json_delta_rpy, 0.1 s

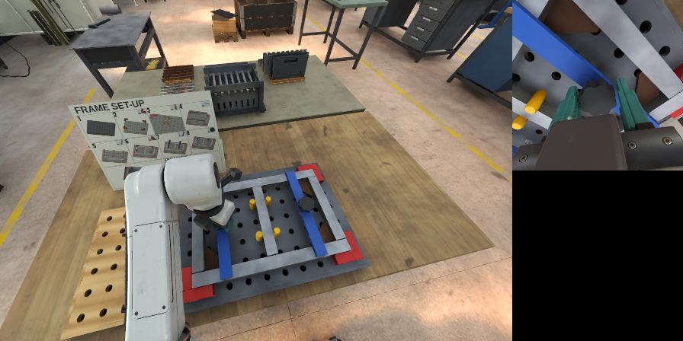R 684 246 76, 0 0 -100, 60 80 0, 49. Base. Head -12 55. Camera 513 180 541, 56 -12 -82, -21 -98 0

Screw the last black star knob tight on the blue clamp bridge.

{"arm": {"grip": 0.36}}
